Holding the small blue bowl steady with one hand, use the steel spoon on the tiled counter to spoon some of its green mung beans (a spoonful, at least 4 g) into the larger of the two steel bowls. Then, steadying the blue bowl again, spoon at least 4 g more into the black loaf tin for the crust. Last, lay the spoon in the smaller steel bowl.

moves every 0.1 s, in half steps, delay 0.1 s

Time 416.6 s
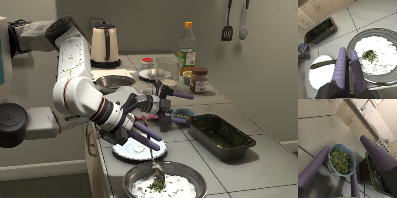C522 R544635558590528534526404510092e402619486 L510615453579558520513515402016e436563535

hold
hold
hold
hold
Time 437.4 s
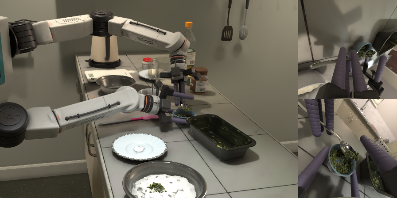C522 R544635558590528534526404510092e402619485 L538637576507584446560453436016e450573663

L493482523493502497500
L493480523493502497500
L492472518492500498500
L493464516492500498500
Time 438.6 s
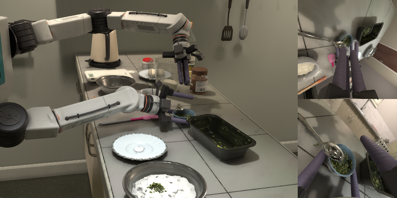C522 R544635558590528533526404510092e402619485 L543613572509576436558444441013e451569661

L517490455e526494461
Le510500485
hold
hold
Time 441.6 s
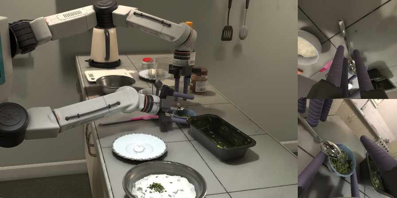C522 R544635558590528534526404510092e402619485 L536635584499599487600500492030e456560649

hold
hold
hold
L497496499
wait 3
L494520494
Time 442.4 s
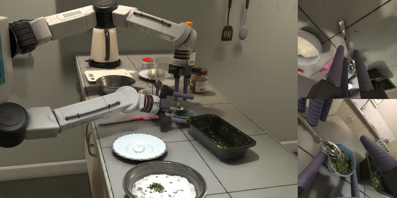C522 R544635558590528534526404510092e402619485 L536634585499599486600500492030e456560649

L494542490
L495548491
L497538495499498498500
L495520499
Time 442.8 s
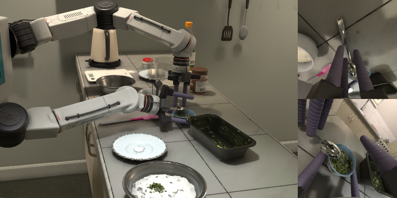C522 R544635558590528534526404510092e402619485 L536643583499599487600500492030e457563648

L496502500
hold
L497496499500500500482
hold
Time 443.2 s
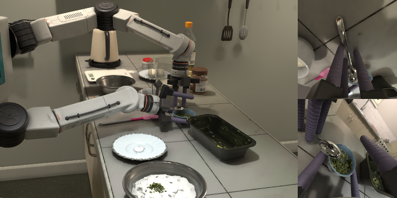C522 R544635558590528534526404510092e402619485 L536645583499599486600500493030e457563649

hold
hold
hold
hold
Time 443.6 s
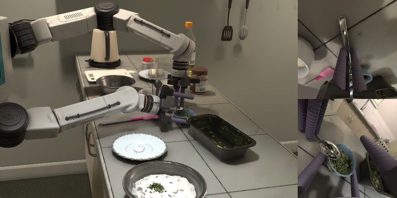C522 R544635558590528534526404510092e402619485 L536645583499599486600500493014e457563649

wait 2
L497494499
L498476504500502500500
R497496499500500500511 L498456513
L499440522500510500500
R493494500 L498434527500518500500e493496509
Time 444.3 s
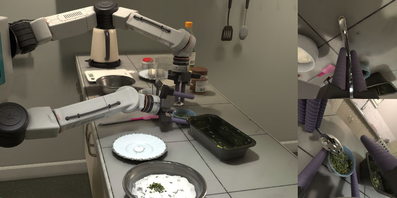C522 R544635558590528534526404510103e402619485 L536637586499599486599500489016e456561650

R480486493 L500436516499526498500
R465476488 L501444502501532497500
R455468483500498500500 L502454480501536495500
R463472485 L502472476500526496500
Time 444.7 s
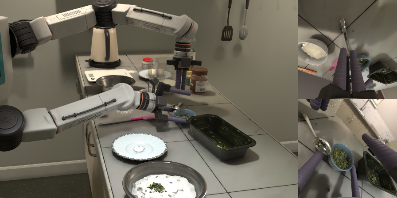C522 R538630556590528534526404510103e399620478 L537625586498599486594497467012e456559650

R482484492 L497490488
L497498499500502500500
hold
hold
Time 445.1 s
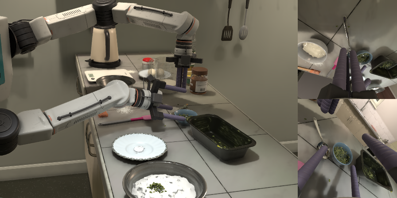C522 R536629555590528534526404511103e399620476 L537624585498599486592497462012e456558649

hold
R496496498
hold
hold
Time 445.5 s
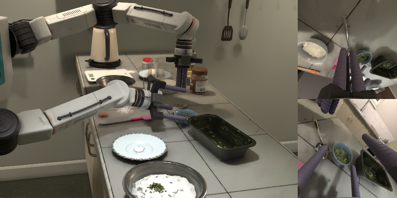C522 R536629555590528534526404510103e399620475 L537624585498599486592497462012e456558649

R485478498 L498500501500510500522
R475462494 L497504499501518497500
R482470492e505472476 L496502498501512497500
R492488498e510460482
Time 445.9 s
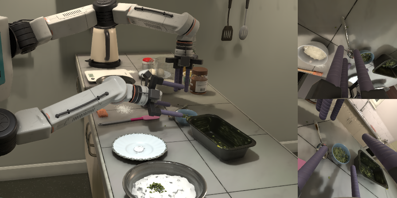C522 R533624554590528534526404510103e399617471 L537625585498599487589496455034e456559648

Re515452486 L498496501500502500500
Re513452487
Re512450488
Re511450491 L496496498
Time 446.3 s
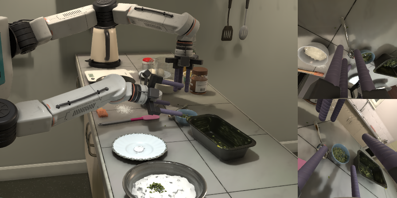C522 R533624554590528534526404510103e401609468 L537625585497599487589496454034e457559648

Re511450496
Re511450498
Re509450499
Re508454502
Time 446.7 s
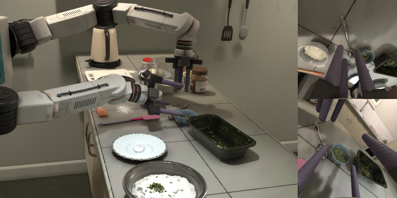C522 R533624554590528534526404510103e403599466 L537625585497599487589496454034e457559648

Re508454505
Re507450508
Re510454513
Re508454514
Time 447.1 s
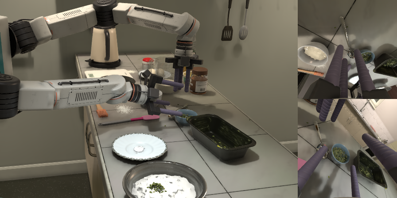C522 R533624554590528534526404510103e405586466 L537625585497599486589496454034e457559648

Re508456514
Re505458516
R496496500503500501513e507462519
R487486501512502500500e501472506 L497502499502512499500
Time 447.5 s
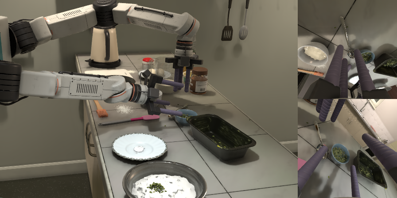C522 R533624554590527535526404509105e405577469 L537625585497599487589496454034e457559648

R474472504522506501500 L498506497501526497500
R474474506530508503500 L497510495501534497500
R480484510533506504500 L498508497502536496500
R484490512532506502500 L501508497501536495500
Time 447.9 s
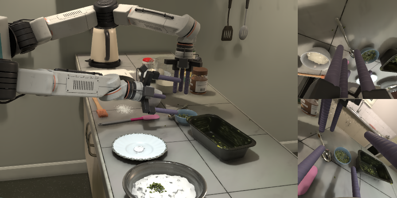C522 R529619556591523535528404492116e404577466 L537627584496599488578495437034e457560647

R484492512533508501500 L501510497500536496500
R483492515533508501500 L498510497501536497500
R485494514533506501500 L498510497502536496500
R486494511533506501500 L498510497502534496500e507518491
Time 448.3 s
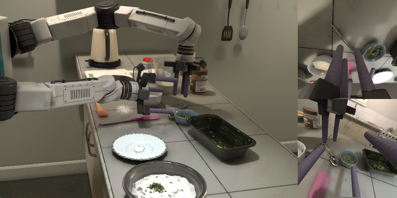C522 R525618559592515535529411464116e403592463 L538630583496599490554494416034e459561645

R486494511533508501500 L498510497501534497500
R486492511533508501500 L499510498501536497500
R485492514532506499500 L500508496501536495500
R484492512532508499500 L500508496501536495500
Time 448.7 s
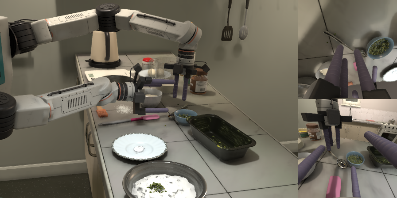C522 R523617561594509533528422444116e401602464 L538633583496600492533494406034e460564645

R484494512533508501500 L500508496501534497500
R486494511533506501500 L498508497501530497500
R486494511532506502500 L498506497501524497500
R486494511527506502500 L499502498501514497500
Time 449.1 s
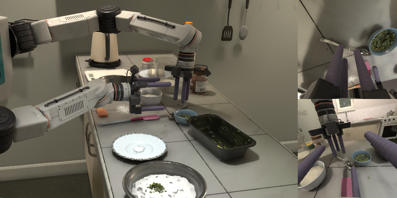C522 R521617563595503530525439425116e398614467 L539635582496600494509494401034e460565644

R488494507523506500500e489544525
R492496502513504499500e492532518
L497496499500500500500
hold
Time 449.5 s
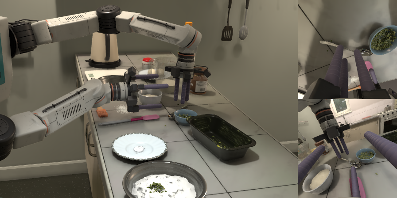C522 R519616565596500527523450417116e396622471 L539635582497600494505494400034e460566643

R497498499
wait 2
L498512501
L498528501500498500500
L498538504
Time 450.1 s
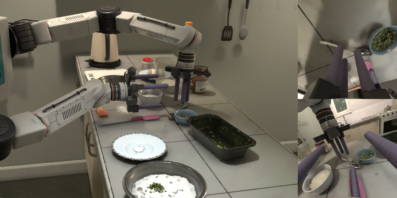C522 R519616565596500527523450417116e396622471 L539637582497600494505494400034e461567643

L498538504500498500500
L497530502
L497518499
hold
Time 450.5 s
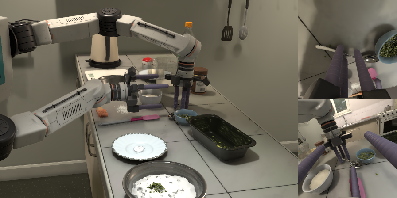C522 R519616565596500527523450417116e396622471 L539645583497600494506494400034e461569643

hold
hold
L497502499500500500478
hold
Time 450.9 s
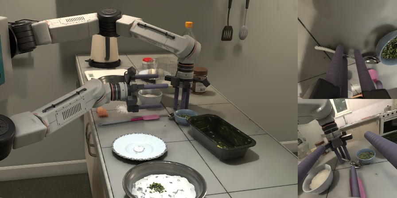C522 R519616565596500527523450417116e396622471 L539645583497600494506494400031e461569643

hold
hold
hold
L495500499500500500497
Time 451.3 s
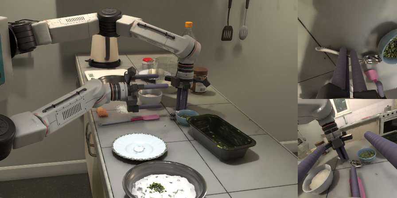C522 R519616565596500527523450417116e396622471 L540646583497600494506494400015e461569643

hold
hold
hold
hold
L490492503
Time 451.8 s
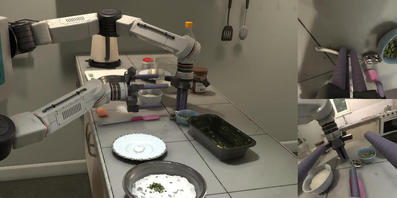C522 R519616565596500527523450417116e396622471 L539646583498600494506494400015e461569643

L485482509
L486464511
L487448510e494494510
L489438504500498500500
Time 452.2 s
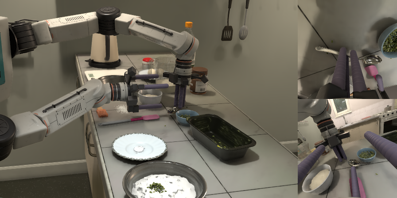C522 R519616565596500527523450417116e396622471 L537639585498600494506494400015e459567647

L490432503
L490424499500496500500
L487416494501492502500
L486414492501490502500
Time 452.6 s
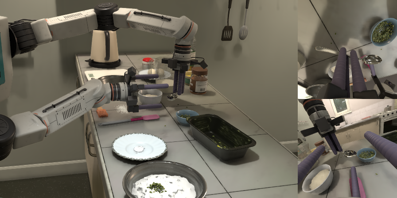C522 R519616565596500527523450417116e396622471 L535623585498600494510494401015e457561648

L485414490500490500500
L484414489500490500500e499474487
L479416484500486500500
L471426478500480500500
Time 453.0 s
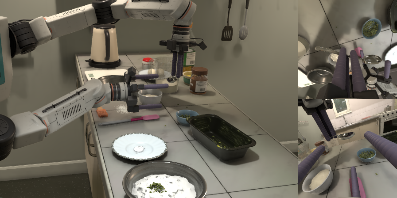C522 R519616565596500527523450417116e396622471 L533607583498600494517494402015e456556647

L463436473501474502500
L456456468499468503500
L454478467500466500500
L454494467500466500500
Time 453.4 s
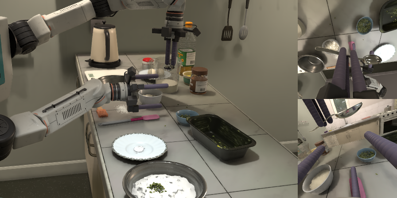C522 R519616565596500527523450417116e396622471 L525596577499600493538494408015e454549647

L453500465498466501500
L456504468498468501500e498496504
L459504471500470500500e500498500
L468506477500476500500
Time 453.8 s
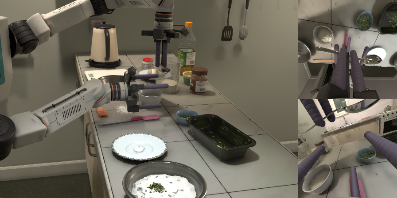C522 R519616565596500527523450417116e396622471 L515597569502600493562494422015e452546649

L475506482498484501500
L485502490498492501500
hold
hold
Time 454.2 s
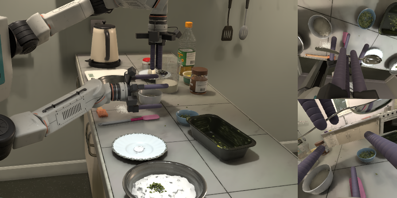C522 R519616565596500527523450417116e396622471 L512598567502600493568493427015e451546649

hold
hold
L495514499499500503500
L493528500499500505500
L494532501500500504500
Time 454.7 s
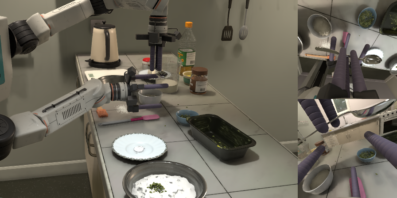C522 R519616565596500527523450417116e396622471 L511602567500600492568495427015e452547649

L495526499501500502509
L496512498
hold
hold
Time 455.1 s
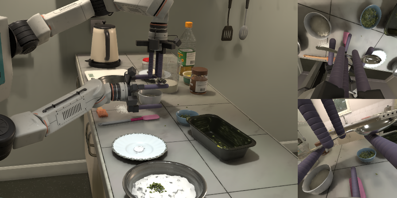C522 R519616565596500527523450417116e396622471 L511605566499600493568496427024e452548649

hold
hold
hold
hold
L497500499491500496500
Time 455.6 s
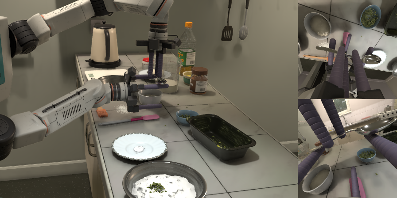C522 R519616565596500527523450417116e396622471 L511605566499600493568496427024e452548649

L499504498481500495500
L497506499473498493500
L498506497469500491500
L498506497467500492500
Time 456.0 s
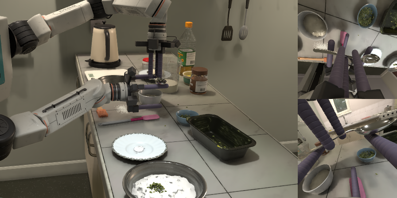C522 R519616565596500527523450417116e396622471 L511607566503597477568481429024e448556659

L500506496467500492500
L500504496466500490500
L499504498466498490500
L497502499472498491500
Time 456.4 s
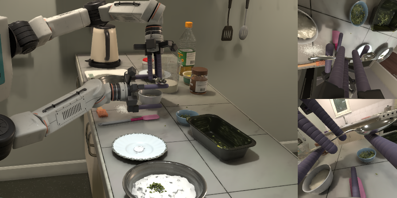C522 R519616565596500527523450417116e396622471 L512609565510588454566460436024e442567671

L499500498478500494500
L499500498488500496500
L497500499496500498500
hold
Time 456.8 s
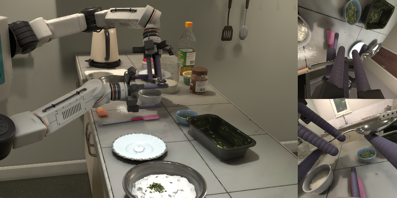C522 R519616565596500527523450417116e396622471 L512609565514581443564449443024e438571674

L497496499500500500490
hold
hold
hold
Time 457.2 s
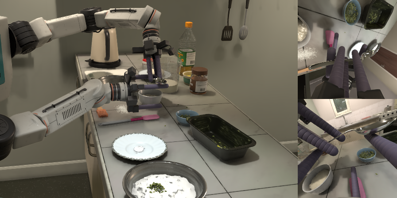C522 R519616565596500527523450417116e396622471 L512609565513581442564449443018e438571674

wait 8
L496500498
hold
hold
L497498499
hold
L499498498500500500506
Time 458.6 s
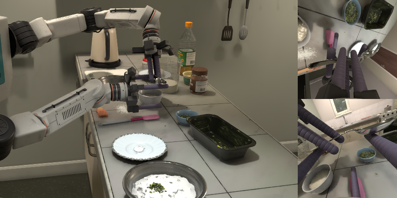C522 R519616565596500527523450417116e396622471 L512609565513581442564449443016e438571674

hold
hold
hold
hold
